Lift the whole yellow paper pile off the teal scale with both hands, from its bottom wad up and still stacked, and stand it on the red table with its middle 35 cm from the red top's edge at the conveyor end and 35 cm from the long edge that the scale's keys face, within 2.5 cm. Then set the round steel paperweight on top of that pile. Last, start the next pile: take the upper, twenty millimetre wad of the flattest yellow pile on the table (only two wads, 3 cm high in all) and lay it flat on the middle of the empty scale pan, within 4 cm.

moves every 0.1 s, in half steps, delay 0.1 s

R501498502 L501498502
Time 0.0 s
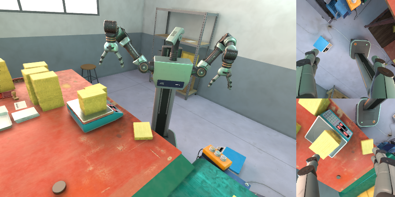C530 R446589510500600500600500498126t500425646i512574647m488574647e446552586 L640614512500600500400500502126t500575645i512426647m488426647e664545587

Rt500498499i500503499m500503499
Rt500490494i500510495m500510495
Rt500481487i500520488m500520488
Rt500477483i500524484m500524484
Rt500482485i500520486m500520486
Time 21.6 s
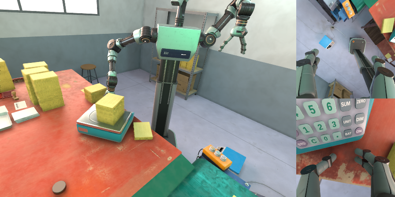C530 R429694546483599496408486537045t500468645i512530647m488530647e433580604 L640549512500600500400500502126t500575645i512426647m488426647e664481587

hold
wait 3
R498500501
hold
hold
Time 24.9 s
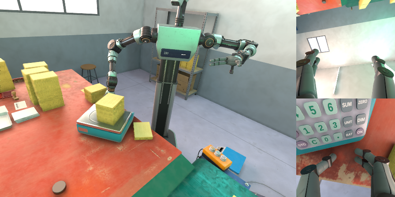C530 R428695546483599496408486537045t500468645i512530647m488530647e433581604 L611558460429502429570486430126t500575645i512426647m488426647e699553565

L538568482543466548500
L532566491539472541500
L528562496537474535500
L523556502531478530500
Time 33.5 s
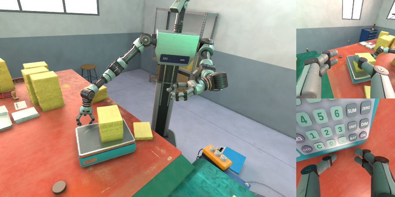C530 R400695478489597478405483474044t500469645i512530647m488530647e445612556 L535582409405524478478500597038t500529646i512473647m488473647e603583499

Re486526511 L503534505e501534497
R501494502e485526510 L502536503e501534497
Re485526510 L502536503e501534497
Re485526510 L502538503e501536497
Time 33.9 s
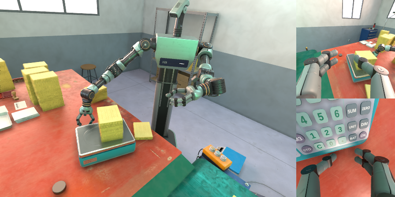C530 R400695478489597478405483474044t500469645i512530647m488530647e442618560 L535589409405524478478500597038t500529646i512473647m488473647e603591499

Re484526508 L502540503e501538497
Re484526508 L502540503e501538497
Re483526506 L503542505e500542500
Re484524505 L503542505e500540500
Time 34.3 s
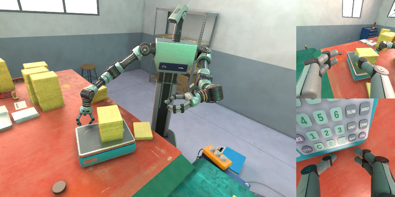C530 R400695478489597478405483474044t500469645i512530647m488530647e437623563 L534599409405524478478500597038t500529646i512473647m488473647e603600499

Re486522504 L502546503e500540500
Re486522504 L502544503e502538499
Re485522503 L502544503e502538499
Re485522503 L502546503e502540499
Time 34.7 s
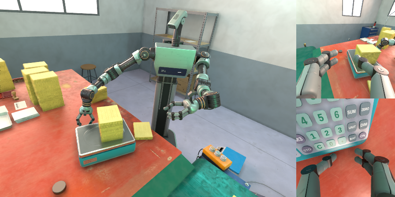C530 R400695478489597478405483474044t500469645i512530647m488530647e434627565 L534608409405524478478500597038t500529646i512473647m488473647e603610499

Re485520503 L502546503e502542499
Re487520502 L504542502e502540499
Re487518502 L502542503e502540499
Re487518502 L503540505e500540500
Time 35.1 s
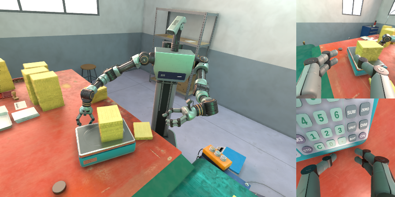C530 R400695478489597478405483474044t500469645i512530647m488530647e430631567 L534619409405524478478500597038t500529646i512473647m488473647e603620499

Re487518499 L503540505e500538500
R501496502e490518499 L502538503e501536497
Re490518499 L502540503e501536497
Re490518499 L502538503e499536498
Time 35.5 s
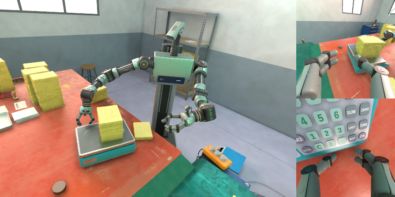C530 R400695478489597478405483474044t500469645i512530647m488530647e426633568 L535628409405524478478500597038t500529646i512473647m488473647e603629499

Re490518499 L502538503e501538497
Re491516501 L502538503e501538497
Re493516500 L502538503e501540497
Re494516499 L502536503e501538497
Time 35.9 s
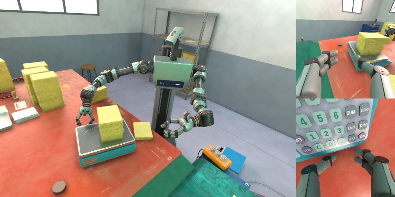C530 R400695478489597478405483474044t500469645i512530647m488530647e424636569 L535637409405524478478500597038t500529646i512473647m488473647e603638499

L502534503e501538497
L502534503e501536497
L502530503e501530497
L502528503e499526498
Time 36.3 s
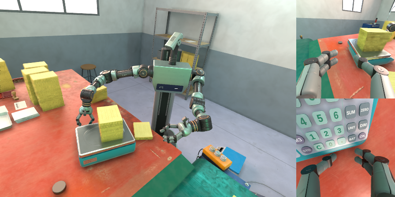C530 R400695478489597478405483474044t500469645i512530647m488530647e422637569 L535645409405524478478500597038t500529646i512473647m488473647e603647499

R502498503e499520498 L502528503e500526500
Re501522497 L502524503e499522498
Re499518498 L502522503e500520500
Re499514498 L502518503e500518500
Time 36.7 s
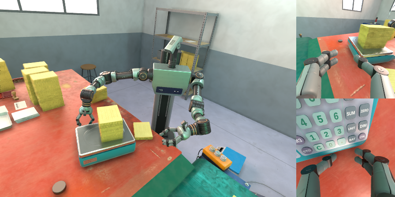C530 R400695477489597478405483474044t500469645i512530647m488530647e421639569 L535651409405524478478500597038t500529646i512473647m488473647e603653499

Re499516498 L502518503e501516497
L502514503e501512497
L502512503e500508500
L502508503e500506500
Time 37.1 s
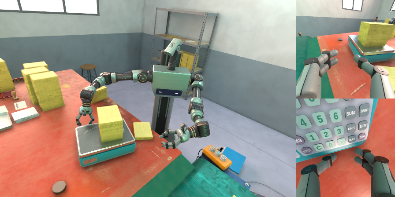C530 R400695477489597478405483474044t500469645i512530647m488530647e420641569 L535655409405524478478500597038t500529646i512473647m488473647e603657499

L502506503e502504499
L502504503
hold
hold
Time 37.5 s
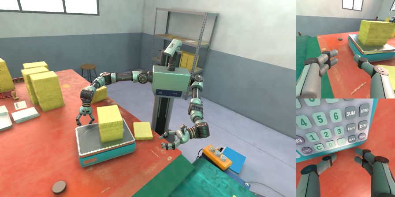C530 R400695477489597478405483474044t500469645i512530647m488530647e420641569 L535657409405524478478500597038t500529646i512473647m488473647e603659499

hold
R504500507
R508498505
R512496504502498499500
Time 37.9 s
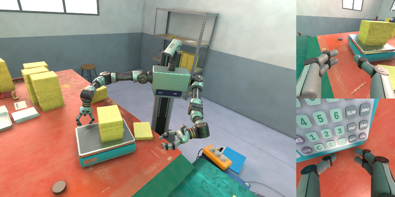C530 R400695478488597478405483474044t500469645i512530647m488530647e420640569 L535657409405524478478500597038t500529646i512473647m488473647e603659499

R517498504
R515498497501496497500
R515498490499496498500
R514500481499494498500i500500499
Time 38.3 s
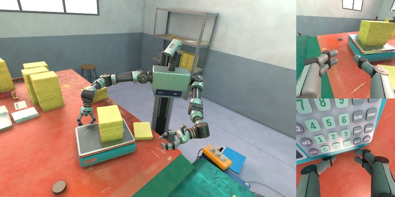C530 R403695477491597479405485472044t500469645i512530647m488530647e421645568 L535657409405524478478500597038t500529646i512473647m488473647e603659499

R516498470497492499500
R519498456494490499500t500499501
R524498441493488497500t500498501
R526498438493486497500
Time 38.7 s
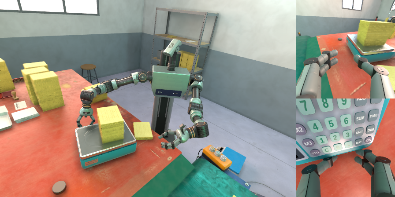C530 R403695472492597478407485468043t500471645i512533647m488530647e425657561 L534657410406525478478500597038t500529646i512473647m488473647e603659499

R526500440492486498500t500495501i500497500
R523500444492486498500t500494501i500496500
R521498448493486497500
R524500446493486497500t500493501i500495500 L501500502
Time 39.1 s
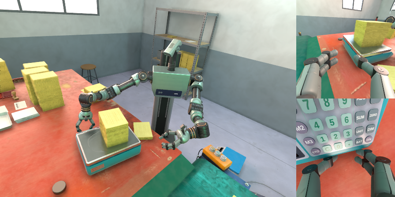C530 R406695461496596474410485459043t500471645i512533647m488530647e432666548 L535657410406524478478500597038t500529646i512473647m488473647e603659499

R528500444492486495500t500493501
R531500442492486495500t500493501
R531500442493486497500t500493501i500495499
R532500443493486497500t500493501
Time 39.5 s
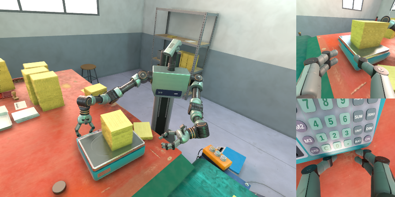C530 R409695451500596471414486451044t500470645i512531647m488530647e438667537 L534657409406524478478500597038t500529646i512473647m488473647e603659499

R533500445492486495500t500493501
R534500447492486495500t500493501
R536500448492486495500
R535498451495486496500
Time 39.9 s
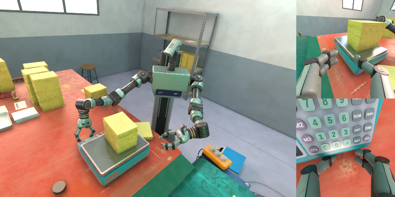C530 R414696441505595468418486444045t500468645i512530646m488530647e444665528 L534657409406525478478500597038t500529646i512473647m488473647e603659499

R534498457495488496500
R533498462495490496500
R528498470495492496500
R527498473495492496500i500497500
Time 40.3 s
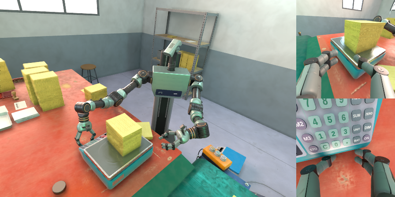C530 R417696433510594467423486438046t500467646i512530646m488530647e449661520 L534657409406525478478500597038t500529646i512473647m488473647e603659499

R525498476496494498500t500496501
R525498479i500498500
R524498482496496498500
Rt500498500i500499500
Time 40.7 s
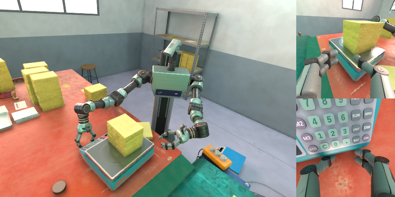C530 R418696431511594467424486436046t500466646i512529646m488530647e451659518 L534657410405525478478500597038t500529646i512473647m488473647e603659499

L504498499
Rt500498500
Rt500498500
hold
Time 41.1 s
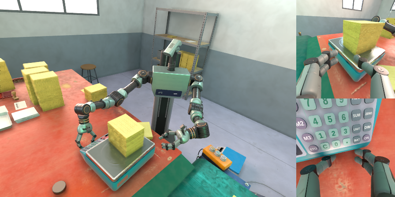C530 R420696429512593466425486435046t500467645i512530646m488530647e451659517 L535657409406524478477500597038t500529646i512473647m488473647e603659499

R514498496t500498501i500499501 L502498503
Rt500498501
Rt500498501 L505498504
Ri500499500
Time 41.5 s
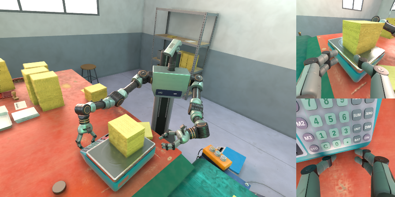C530 R420696429512593466425486435045t500468646i512530647m488530647e452659517 L534657409405524478478500597038t500529646i512473647m488473647e603659499

Rt500498500
Ri500499499 L502498503
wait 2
R498494508499500498500t500491500i500507500m500507500 Lt500498500i500502500m500502500
R490488518497500495500t500481500i500516500m500515500 Lt500493498i500506498m500506498
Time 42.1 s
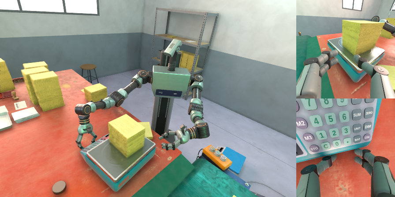C530 R421696429512593466425486435044t500468645i512529647m488530647e452659517 L535657409405524478478500597038t500529646i512473647m488473647e603659499

R479478533495500492500t500472499i500523500m500522500 Lt500496500i500503500m500503500
R471470543491498489500t500476500i500526500m500526500 Lt500493499i500505499m500505499
R474460548486496483500t500476500i500526500m500527500 Lt500501501i500499501m500499501
R484454549483496478500t500480498i500524498m500527497 Li500499500m500499500
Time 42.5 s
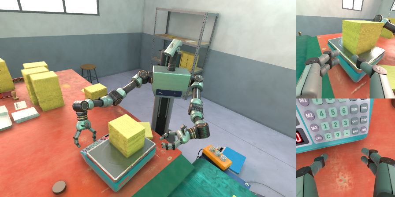C530 R417692434517591462425487435092t500442646i512551647m488551647e446660522 L535657409405524478478500597029t500523645i512477646m488477646e603659499

R505448540483496478500t500479494i500525493m500524493 L499498503
R525444531483494478500t500486494m500516493 L496500505498500501500t500501500
R547442522485494477500t500492496 L488504508
R560442516485494477500t500496498 L482508509500502500500
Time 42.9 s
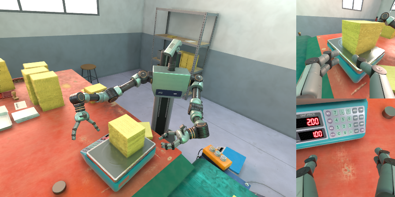C530 R417682442533582453426491434126t500418641i512581643m488581642e437661534 L534658409405524478478500597031t500525646i512476646m488476646e603659499

R570442512484494479500 L478510510
R570446509484496479500 L478510510500502500500
R568454506487496480500 L477512513
R563466502488496482500 L475510514500502500500
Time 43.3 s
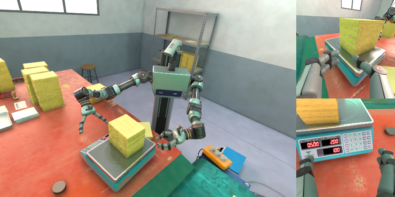C530 R431670444546570445427495432126t500414639i512584641m488585640e432662543 L529660411405524480479500598031t500524645i512476646m488476646e600660500

R561480494489496486500 L474510512
R557490492490496488500 L476510511498502501500
R554498488491496487500 L474510512
R556500487491498487500 L474512512500502500500
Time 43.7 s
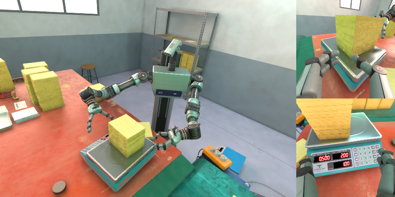C530 R444665443555560442429497430126t500414639i512584641m488585640e432663547 L523663413405524481480500598031t500524645i512476646m488476646e597660501

R555502486491498489500 L474512512500502500500
R553500487491498489500 L476510511500502500500
R550500489493498490500 L477508513500502500500
R544500491495498492500 L480506510500502500500
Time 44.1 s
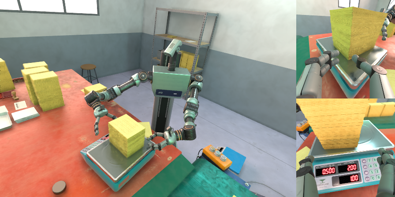C530 R456665439561551439430499429126t500414639i512584641m488585640e434668546 L517666415405524482482500598031t500524645i512476646m488476646e594660502

R532500494494498494500 L487506509
R519500497495498496500 L494502506
R512498500 L499500506
hold
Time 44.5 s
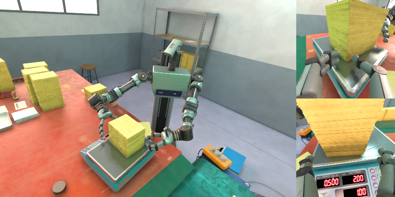C530 R463666437564546438431500428126t500414639i512584641m488585640e436671546 L514668416404524483483500599031t500524645i512476646m488476646e593659502

hold
hold
L502496503
hold
R502496503
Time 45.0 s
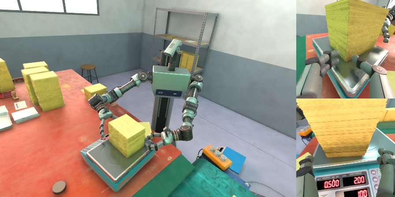C530 R463666437564545438431500428126t500414639i512584641m488585640e437672545 L514668416404524483483500599031t500524645i512476646m488476646e593659502

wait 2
R502498503
hold
Rt500505503i500496503m500495503 Lt500498500i500503500m500503500
R504498499t500509504i500496502m500497502 L501498504t500495499
R508500497t500504502i500496502m500497502 L498498504t500498500m500502500
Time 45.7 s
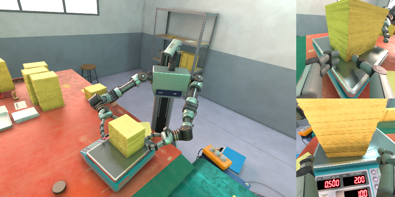C530 R463666437564546438431500428126t500416641i512583642m488583641e436672546 L514668416404524483483500599029t500524645i512477646m488477646e593659502

R512504492m500498501 L493500504t500494498i500504499m500504499
R517506489m500498501 L492502505t500501500i500500501m500500501
R520508487 L487502506i500499500
R521508484 L487502506t500503501m500499500
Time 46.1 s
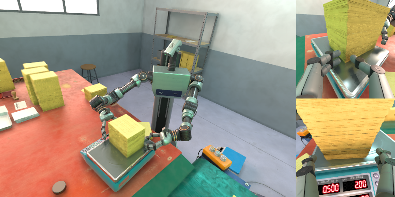C530 R466667435564545438431500428126t500419642i512580643m488580643e439674543 L512668416404524483483500599023t500520645i512480646m488479647e592658502

R521508484500500500500 L487502506
R517506486 L489502505
R513504491 L492500505
R509502496 L496500505
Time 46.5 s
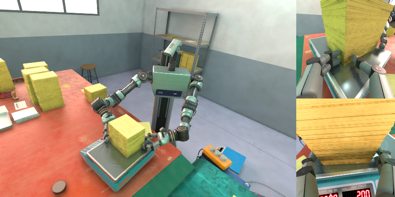C530 R469669432565545439431500428126t500419642i512580643m488580643e443676539 L508669416404524483483500599026t500522645i512479646m488479646e591655502

hold
hold
Li500501500
hold
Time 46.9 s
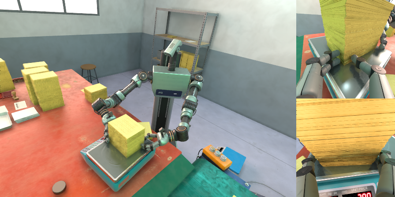C530 R470670431564545439431500428126t500419642i512580643m488580643e444677538 L508670416404524483483500599027t500522645i512478646m488479646e590654501

hold
hold
L503496508
hold
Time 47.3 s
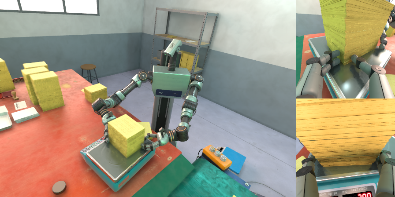C530 R470670431564545439431500428126t500419642i512580643m488580643e444677538 L508670416404524483483500599026t500522645i512478646m488479646e590654501

hold
L503496505
hold
hold
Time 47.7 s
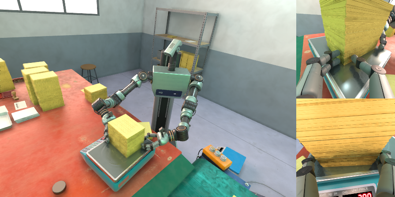C530 R470670431564545439431500428126t500419642i512580643m488580643e444677538 L508669416404524483483500599026t500522645i512478646m488479646e590656502

Rt500505503i500496503m500496503
hold
Rt500505503i500495503m500495503
Rt500504502i500500499m500493502
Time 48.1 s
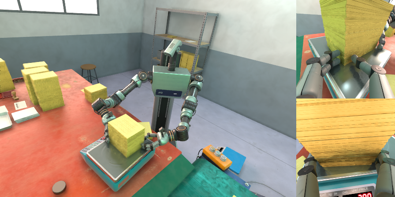C530 R470670431564545438431500428126t500423645i512579645m488577645e444677538 L508669416404524483483500599026t500522645i512479646m488479646e590656502

Rt500503501i500501499m500492501
Rt500503500m500495500
Rt500503501i500495502m500497502
Rt500517505i500484506m500486505
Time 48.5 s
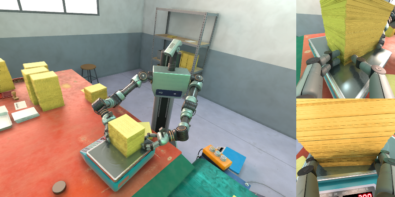C530 R470670431564545439431500428126t500426645i512579644m488571646e444677538 L508669416404524483483500599026t500522645i512479646m488479646e590656502

Rt500530506i500474507m500475506
Rt500534505i500474506m500470505
Rt500535504i500473506m500468503
Rt500533503m500468503
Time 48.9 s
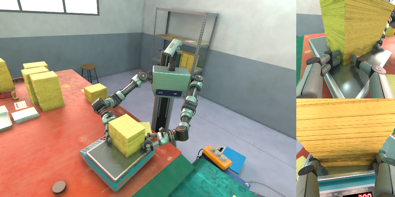C530 R470670431564545438431500428115t500435648i512568647m488567648e444677539 L508669416404524483483500598026t500522645i512478646m488479646e590656502

Rm500470502
hold
Rt500529499i500480502m500470500
Rt500528499i500480502m500470500
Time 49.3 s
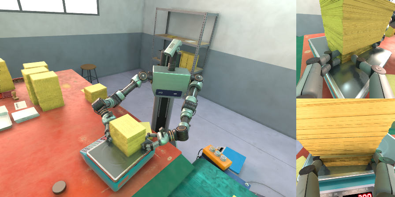C530 R470670431564545438431500428102t500442649i512562650m488561649e444677539 L508669416404524483483500598026t500522645i512478646m488479646e590656502

Rt500528498i500480501m500469499 Li500501500
hold
Rt500529498i500480501m500469499 Li500501501
R504498502 Lt500498500i500502500m500501500
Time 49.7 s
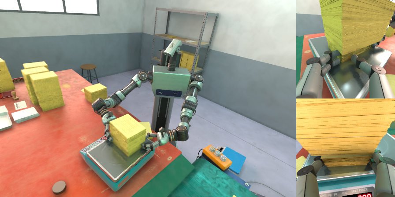C530 R470670431564545438431499428096t500445648i512559649m488558648e444677539 L508669416404524483483500598026t500522645i512479646m488479646e590656502

L501498504t500495499i500504499m500503500
L496498505t500494498m500504499
R506498501 Li500505499
L495496508t500497499m500503499
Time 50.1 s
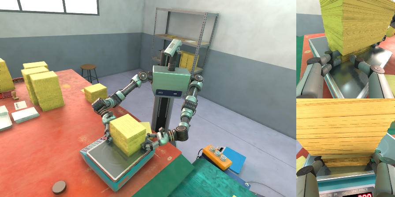C530 R470670431564545438431499428095t500446648i512558649m488558648e444677539 L508669416404524483482500598020t500518644i512480646m488482646e590655502

L495496508
Lm500501500
L495498508
hold
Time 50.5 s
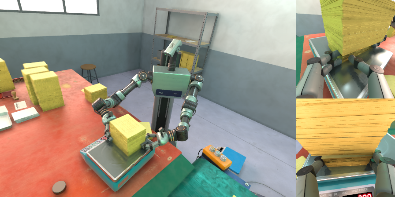C530 R470670431564545438431499428095t500446648i512559649m488558648e444677539 L507669416404524483482500598017t500516643i512480646m488483645e590655502

Rt500526498i500481500m500468499
hold
hold
R505498504
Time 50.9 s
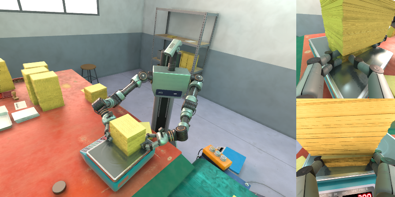C530 R470670431564546438431499428095t500446647i512558648m488558648e444677539 L507669416404524483482500598017t500515643i512480646m488484645e590654502

R503498508
R506498513
R507496515 L498496508
R511496514
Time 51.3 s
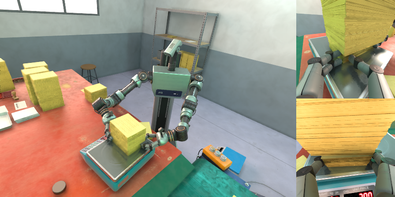C530 R470670433564546438431499428095t500446647i512558648m488558648e443677540 L507670416404524483482500598016t500515643i512482646m488484645e590654502

R515496512
R517496508
R520496506
R519496504
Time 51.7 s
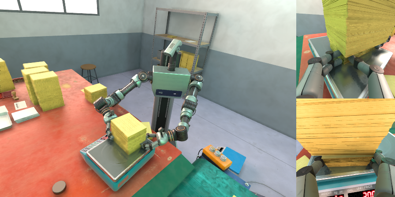C530 R472670434563546437430500429095t500447647i512559648m488559647e442677542 L507670416404524483483500598015t500515643i512482646m488484645e590655502

R518496502
Rm500465500
hold
hold
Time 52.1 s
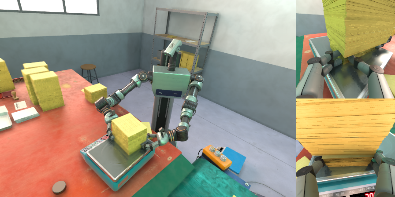C530 R473670434562546437429500430095t500448647i512560647m488560647e442678543 L508670416404524483483500598016t500515643i512481646m488484645e590655502

hold
hold
hold
hold
